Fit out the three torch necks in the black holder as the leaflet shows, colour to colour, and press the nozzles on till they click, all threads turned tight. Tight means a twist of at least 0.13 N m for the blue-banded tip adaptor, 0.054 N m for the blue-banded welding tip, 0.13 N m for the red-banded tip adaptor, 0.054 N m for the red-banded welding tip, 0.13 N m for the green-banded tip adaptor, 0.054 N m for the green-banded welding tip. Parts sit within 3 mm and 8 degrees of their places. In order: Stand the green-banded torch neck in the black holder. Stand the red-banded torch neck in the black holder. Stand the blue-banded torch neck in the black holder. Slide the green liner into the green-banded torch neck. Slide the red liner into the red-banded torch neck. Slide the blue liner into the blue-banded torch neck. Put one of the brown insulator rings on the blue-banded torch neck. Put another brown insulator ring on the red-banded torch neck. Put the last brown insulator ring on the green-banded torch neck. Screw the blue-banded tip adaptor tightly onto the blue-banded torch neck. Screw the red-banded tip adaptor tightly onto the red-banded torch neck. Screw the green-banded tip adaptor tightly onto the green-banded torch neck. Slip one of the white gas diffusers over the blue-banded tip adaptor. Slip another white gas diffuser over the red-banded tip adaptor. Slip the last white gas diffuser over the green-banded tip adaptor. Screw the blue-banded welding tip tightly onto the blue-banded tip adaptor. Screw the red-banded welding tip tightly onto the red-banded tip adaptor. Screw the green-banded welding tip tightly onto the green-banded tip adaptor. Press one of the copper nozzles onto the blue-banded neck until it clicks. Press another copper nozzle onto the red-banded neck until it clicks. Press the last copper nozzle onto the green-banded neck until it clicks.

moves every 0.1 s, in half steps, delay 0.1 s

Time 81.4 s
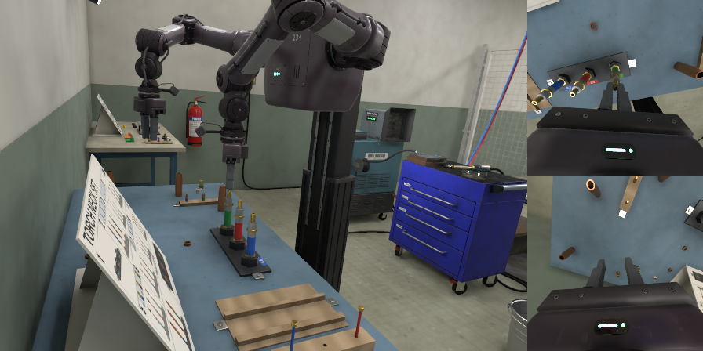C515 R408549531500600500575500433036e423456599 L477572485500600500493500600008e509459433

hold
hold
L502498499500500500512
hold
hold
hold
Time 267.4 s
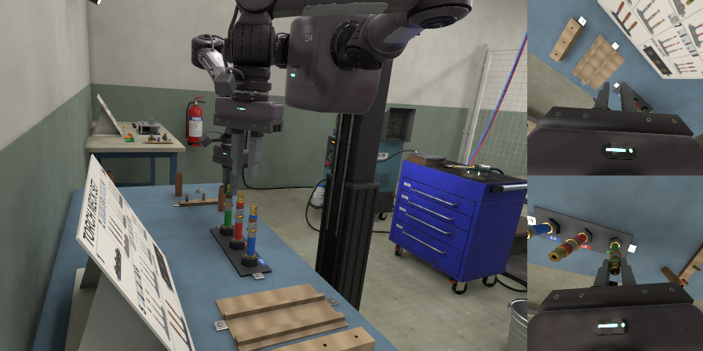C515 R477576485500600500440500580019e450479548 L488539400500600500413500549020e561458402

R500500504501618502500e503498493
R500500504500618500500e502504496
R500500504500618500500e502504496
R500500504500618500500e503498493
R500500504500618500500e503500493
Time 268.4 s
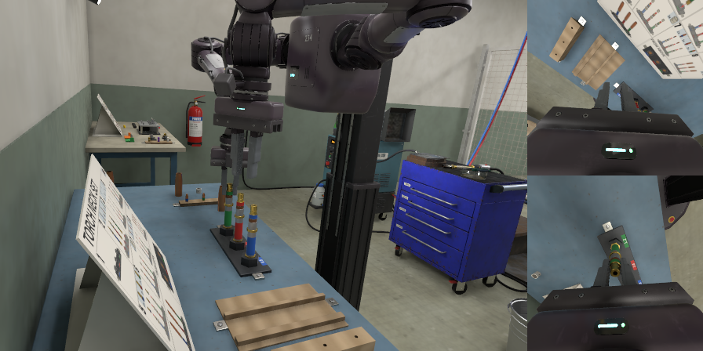C515 R477576485500600500600500498019e450479548 L488539400500600500413500549020e561458402

R501500502500618500500
R501500502499592498500e502524506
R499500503497544499500
hold
hold
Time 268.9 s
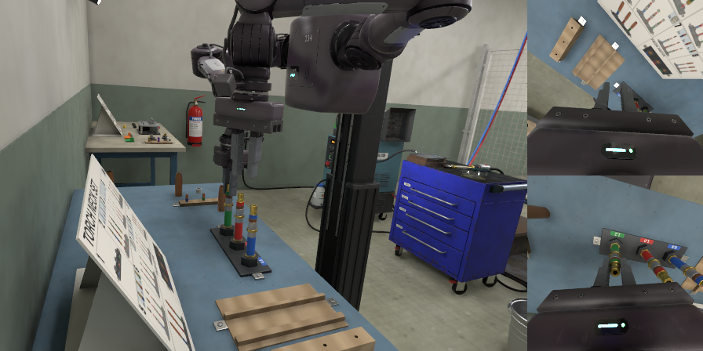C515 R477576485500600500563500423018e450485550 L488539400500600500413500549020e561458402

R502500503500500500510
R502500503500500500509
hold
hold
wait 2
R501498502
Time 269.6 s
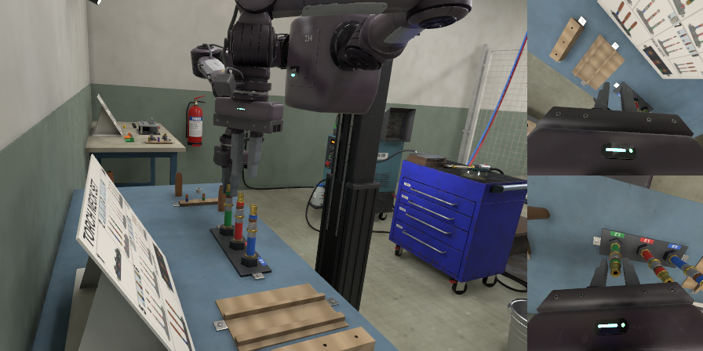C515 R477576485500600500563500423027e450485550 L488539400500600500413500549020e561458402

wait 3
R501472502e497468492
R501446502e495436489
R500434504e496430490
R500436504e500434496 Le491496501
R500448504e503448498
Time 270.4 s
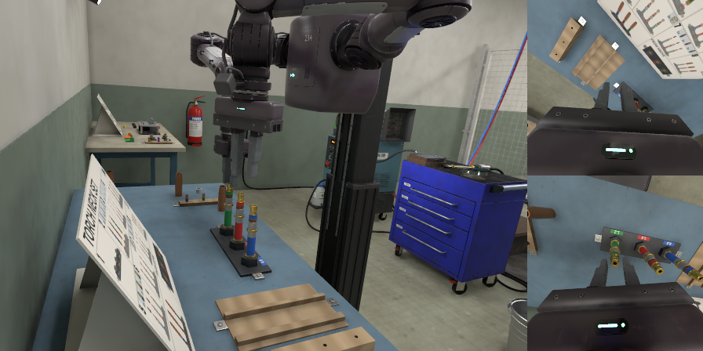C515 R477567485500600500563500423027e449474549 L488539400500600500413500549020e561458402

R502466503e502466496 Le496502500
R501482502
hold
hold
hold
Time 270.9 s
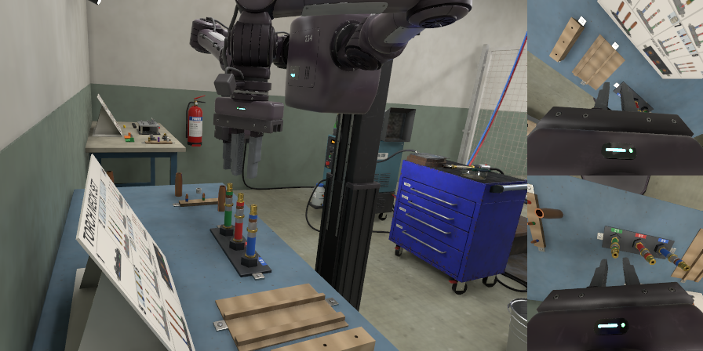C515 R477559485500600500563500423027e449465549 L488539400500600500413500549020e561458402

hold
hold
B501503504
B506511518
B511522535
B516533550
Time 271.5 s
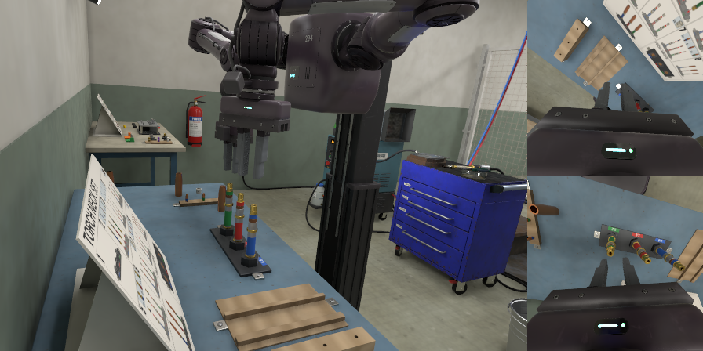C515 R479558480500600499566499425027e448465544 L493538396500600500411500545020e564458400

B518539558
B518540560
B516536555
B513528543
B508517527
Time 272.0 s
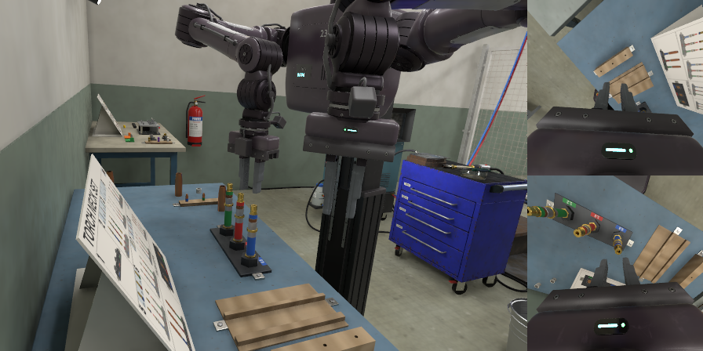C515 R493559440500600500580500441027e449466500 L525540360500600501403499525020e592458383

hold
hold
hold
hold
R506500494501500502500
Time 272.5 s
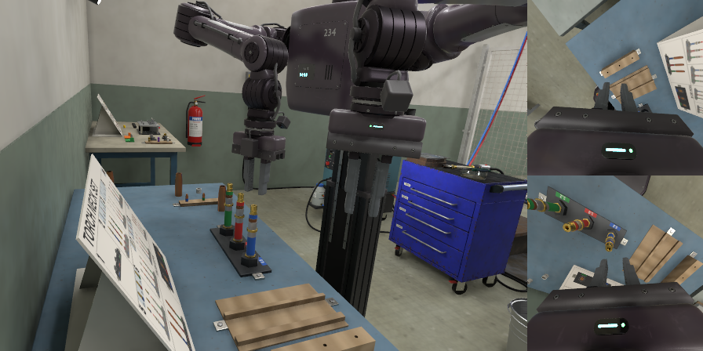C515 R495558439501600499582499443027e450465491 L529538360500600500403500523020e599458380

hold
hold
hold
hold
hold
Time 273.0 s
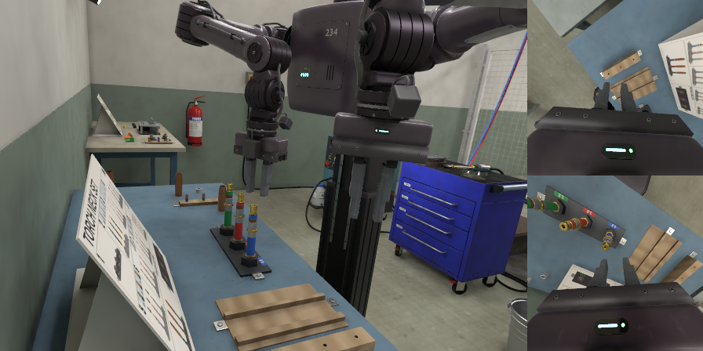C515 R495559437500600500582500443027e451465490 L530539358500600500403500522020e599458380

R502500503500476500511
R502500503500450500500
R502502506500424500500
R499502510500404500500e507476496
R499502510500394500500e508466497
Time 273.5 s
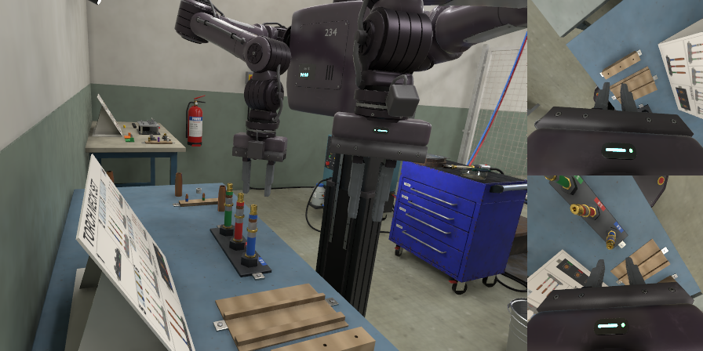C515 R495559438500600500599500485038e451463490 L530539358500600500403500523020e599458380

R499502510500392500500e510468496 L500498504
R499502510500390500500e511472495
R500502507500388500500e511468495
R501504509500390500500
R499502510500390500500
